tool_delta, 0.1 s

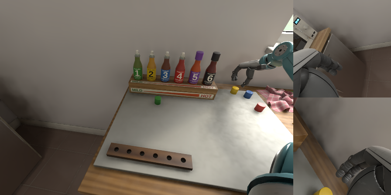R 483 357 580, -1 100 5, -19 -5 98, 44, tips 15 17 125, 24 76 126, 7 76 126. L -486 123 -90, 0 100 0, 58 0 -81, 96, tips 15 12 123, 21 -106 124, 4 -106 125. Base. Head -36 39. Camera 446, 0 63 78, 100 0 0

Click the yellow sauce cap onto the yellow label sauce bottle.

R499499509500500501499t500500500i500500500m500500500 L500500500 B500500500
